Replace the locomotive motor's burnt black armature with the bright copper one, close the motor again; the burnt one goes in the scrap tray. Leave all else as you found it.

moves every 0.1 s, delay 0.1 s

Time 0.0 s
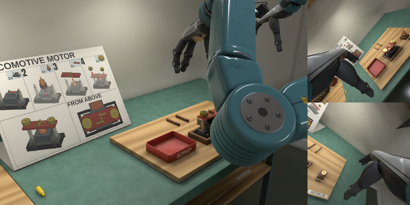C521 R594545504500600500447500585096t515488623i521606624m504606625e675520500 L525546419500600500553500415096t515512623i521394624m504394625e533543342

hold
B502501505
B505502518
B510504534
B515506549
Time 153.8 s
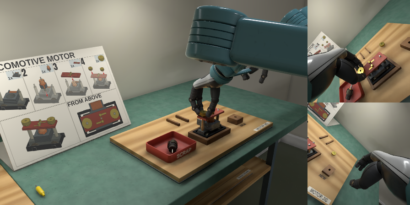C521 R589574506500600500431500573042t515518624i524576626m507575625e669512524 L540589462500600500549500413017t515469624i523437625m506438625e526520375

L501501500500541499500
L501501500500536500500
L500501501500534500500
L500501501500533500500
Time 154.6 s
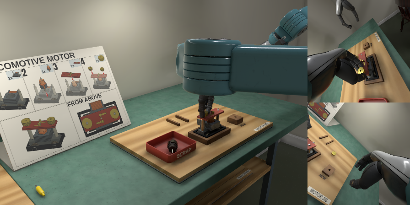C521 R589574506500600500431500573042t515518624i524576626m507575625e669512524 L539589463500600500451500413017t515470624i523437625m506438625e524530371

L500501500499553500500
L501501500500556500500
L501501500500548500500
L501501500499536500500t501485496i499508498m499506498
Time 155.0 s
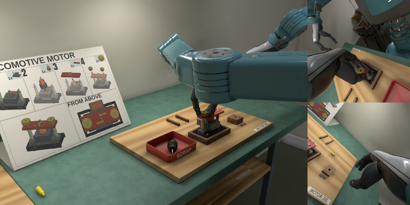C521 R589574506500600500431500573042t515518624i524576626m507575625e669512524 L539589463500600501404501472017t516470624i523437625m506438625e531539389

L501500500499521501500t500493498i500503499m500502499
L501500500499507501500t500501500i500499500m500499500
L501499500499492501500e493496491
L500497500499478501500t500501500i500498500m500498500
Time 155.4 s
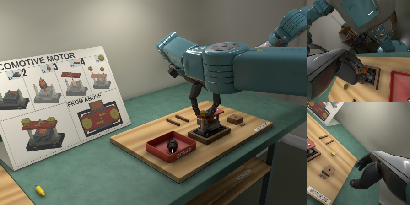C521 R589574506500600500431500573042t515518624i524576626m507575625e669512524 L540588463500600501400500491020t516472624i524436625m506437625e536537398

L500498499499463500500t500501500i500498500m500497500
L500499499499450500500t500504500i500495500m500495500
L500499499500447500500t499505500i500495500m500494500e478496448
L500499500501449500500t499504500i500496500e484484457
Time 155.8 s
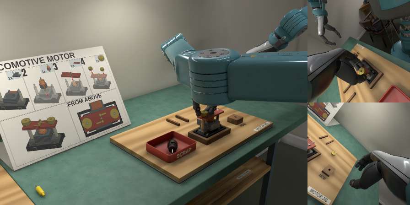C521 R589574506500600500431500573042t515518624i524576626m507575625e669512524 L540588463499600499420499439027t516475624i524432625m506433625e529538384

L500500500501453499500
L500500500501458499500i500499500
L500500499501462500500m500499500
L500499500500463500500e498490493
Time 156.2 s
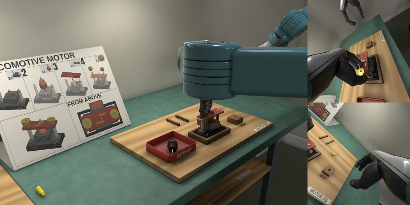C521 R589574506500600500431500573042t515518624i524576626m507575625e669512524 L540588463500600500475500403033t515478624i524430625m506430625e524531370

L500499500500460500500
L500500500500457500500
L500499501501453500500
L500500501500447500500
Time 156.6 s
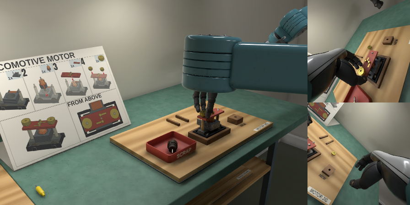C521 R589574506500600500431500573042t515518624i524576626m507575625e669512524 L540588462500600500543500410033t515478624i524429625m506429625e524529372

L499500501500443500500
L500500501500442501500e518505546
L500500500500442501500
L500500500499442500500e526502547
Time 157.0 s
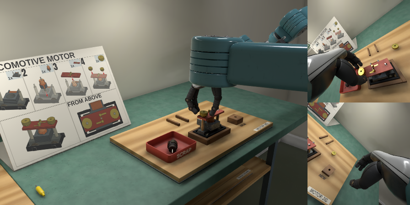C521 R589574506500600500431500573042t515518624i524576626m507575625e669512524 L539588463500600501596500473033t515478624i524429625m506429625e531532390

L501501500498442500500e530487546
L501501500498442500500e534476545
L500499500500442501500
L500499500500442501500
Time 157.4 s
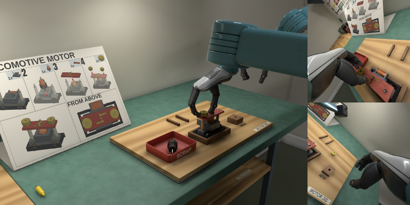C521 R589574506500600500431500573042t515518624i524576626m507575625e669512524 L539588463500600501583500556033t515478624i524429625m506429625e544527408

L501502499499450500500t500496500i500504500m500504500e528508525
L501503500499462500500e525498519
L500500501500477500500t500496500i500504500
L500499500501490500500t500496500i500504500m500504500
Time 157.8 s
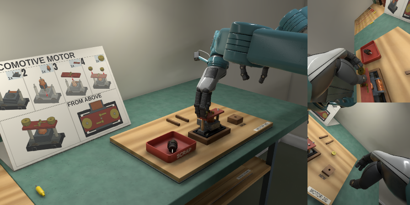C521 R589574506500600500431500573042t515518624i524576626m507575625e669512524 L540588463500600500538500592026t515474624i524433625m506433625e554529416

Li500504500
Lt500497500i500504500m500504500
Lt499500500i500501500m500499500
L500501500500508500500t500495499i499502499m500501500
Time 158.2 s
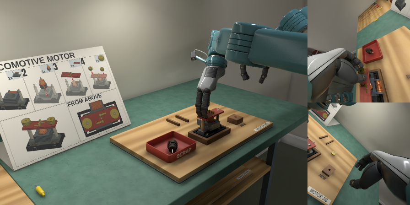C521 R589574506500600500431500573042t515518624i524576626m507575625e669512524 L540588463500600500536500593021t515472624i524436626m506436625e554529416

L500502500499520500500t501491498i499504499m500503499
L500501500499534500500t501489497i499506498m500505498e482500486
L499500500500548500500t501489497i499506498
L499500500501555500500t501489497i499507498
